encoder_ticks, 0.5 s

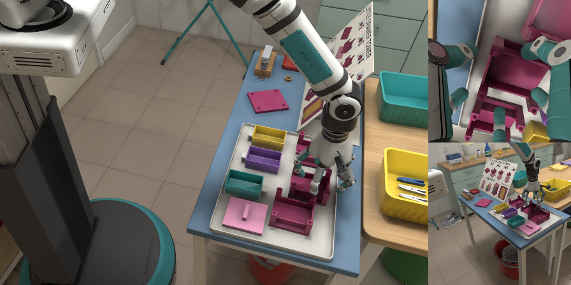R joints 6 76 61 0 40 -139, 730 -74 69, 6 -1 -100, -67 74 -4, 90, tips 0 -53 147, 50 -16 146, 31 43 146, -31 43 146, -50 -16 146. Torso joints 894. Base. Camera 464 -726 830, -2 70 -71, 100 6 3
2121,2911,2742,2050,2500,468,90,0,-53,147,50,-16,146,31,43,146,-31,43,146,-50,-16,146,894,0,0,2048

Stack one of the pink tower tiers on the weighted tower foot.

2118,2992,2641,2045,2558,477,68,0,-41,147,39,-12,146,24,33,146,-24,33,146,-39,-13,146,894,0,0,2048
